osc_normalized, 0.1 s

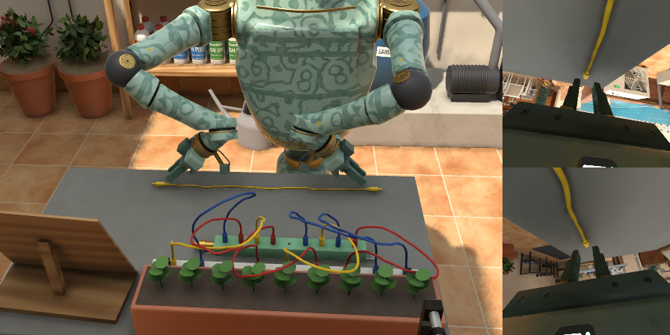R 298 -355 45, -1 -72 -70, 100 1 -2, 24. L 290 158 47, -1 71 -71, -100 0 1, 24. Base. Camera 1610 26 993, -81 -10 -57, -10 99 -3

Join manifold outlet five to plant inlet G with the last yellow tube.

[-0.002, -0.032, -0.026, 0.000, 0.000, 0.000, 0.56, 0.001, 0.031, -0.030, 0.001, -0.007, 0.007, 0.56, 0.000, 0.000, 0.000]
